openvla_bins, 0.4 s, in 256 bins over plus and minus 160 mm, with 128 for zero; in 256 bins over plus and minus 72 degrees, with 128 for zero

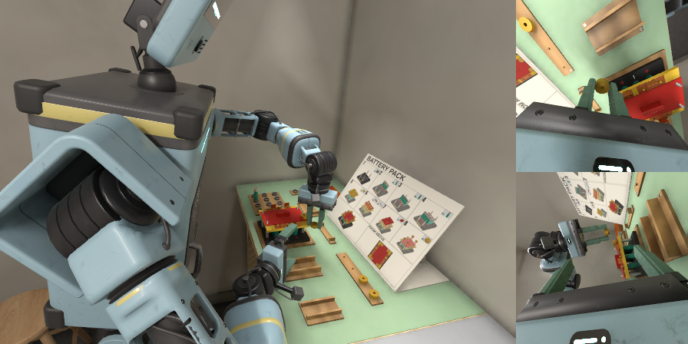R 95 208 783, 54 -33 77, 1 92 39, 110. L 185 166 900, 0 92 40, -87 -20 46, 25. Base. Camera 633, 0 -92 -40

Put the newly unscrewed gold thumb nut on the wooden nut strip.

128 128 128 128 128 128 255 176 164 104 128 155 140 34 128 128 128
